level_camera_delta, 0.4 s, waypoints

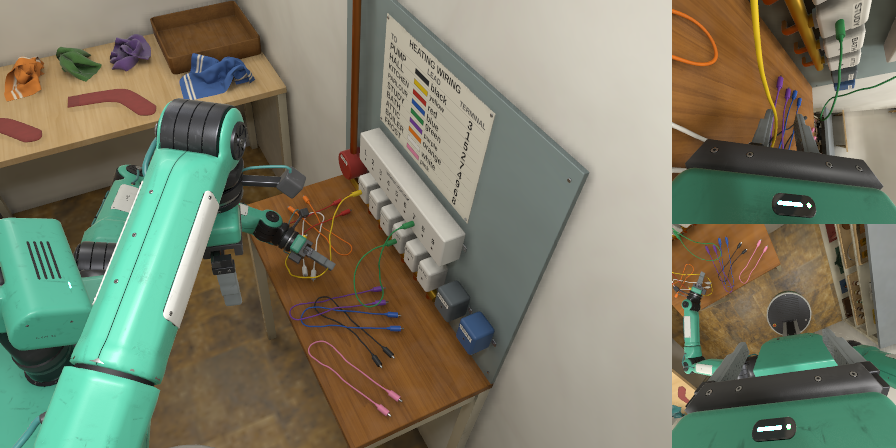R -142 577 456, 0 100 0, 16 0 -99, 110. L -25 1241 960, 84 37 -39, 10 -81 -57, 31. Base. Camera 2110, 0 74 67, 100 1 0

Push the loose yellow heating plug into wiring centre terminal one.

R500500500500500500500 L427475565542486533500 B500500500
